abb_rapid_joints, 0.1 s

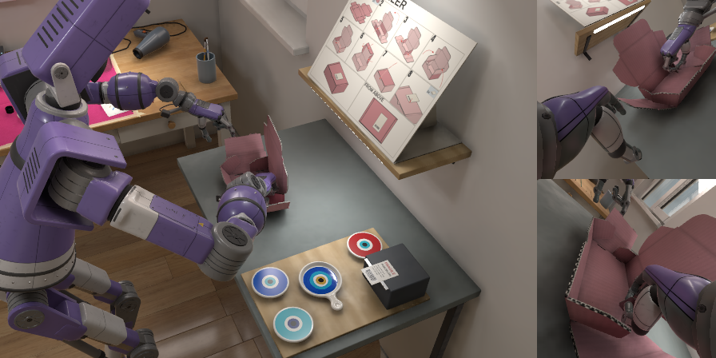R joints 79 36 -86 97 25 -35 26, 539 -30 815, 33 -1 -94, 57 80 19, 0, tips 16 42 105, 19 57 108, 6 46 60, -10 43 56. L joints 31 55 -19 103 76 -36 -25, 509 255 868, 27 -19 -94, -77 55 -33, 48, tips 15 -4 124, 15 -89 125, 6 -43 74, -10 -40 66. Torso joints 450. Base. Camera 45 -1029 1891, 33 67 -66, 90 -44 0
T_ROB_R: MoveAbsJ [78.8,36.5,-86.3,96.6,24.6,-34.5,26.5], vmax, fine, tool0;
T_ROB_R: g_MoveTo 0.0;
T_ROB_R: Set_thumb [16.2,42.0,105.3];
T_ROB_R: Set_index [18.9,56.9,108.3];
T_ROB_R: Set_middle [6.4,45.7,59.6];
T_ROB_R: Set_ring [-10.0,43.3,56.0];
T_ROB_L: MoveAbsJ [31.5,55.1,-18.5,102.7,75.6,-36.5,-25.5], vmax, fine, tool0;
T_ROB_L: g_MoveTo 47.7;
T_ROB_L: Set_thumb [14.9,-3.6,124.1];
T_ROB_L: Set_index [14.5,-89.2,125.3];
T_ROB_L: Set_middle [6.3,-43.4,73.9];
T_ROB_L: Set_ring [-9.8,-40.2,65.7];
Set_torso [450.3];
Set_base [0.0,0.0,0.0];

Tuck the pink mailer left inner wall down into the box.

T_ROB_R: MoveAbsJ [78.7,36.0,-87.4,93.8,26.4,-32.3,25.6], vmax, fine, tool0;
T_ROB_R: Set_thumb [19.8,56.3,96.2];
T_ROB_R: Set_index [21.5,43.1,98.0];
T_ROB_R: Set_middle [6.3,45.2,62.6];
T_ROB_R: Set_ring [-10.0,43.1,56.7];
T_ROB_L: MoveAbsJ [30.6,53.3,-19.2,101.7,73.5,-34.3,-25.4], vmax, fine, tool0;
T_ROB_L: g_MoveTo 47.6;
T_ROB_L: Set_thumb [15.0,-3.1,124.1];
T_ROB_L: Set_index [14.5,-89.0,125.3];
T_ROB_L: Set_middle [6.3,-43.5,73.8];
T_ROB_L: Set_ring [-9.7,-40.2,65.8];
